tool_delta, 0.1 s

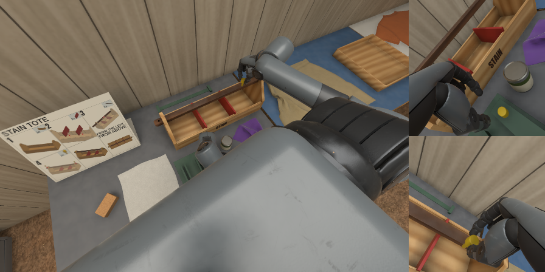R 175 546 547, 2 100 -1, -39 2 92, 5, tips 16 32 123, 25 61 125, 6 45 64, -14 42 57. L 23 691 278, 0 100 0, 8 0 -100, 21, tips 17 -21 124, 26 -72 125, 6 -44 75, -13 -40 67. Base. Head -36 64. Camera 812, 0 90 44, 100 0 0

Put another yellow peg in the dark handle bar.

R450520501500500502495t503511497i499489497m500500500r500500500 L504498512500501500499t500500500i500500500m500500500r500500500 B500500500
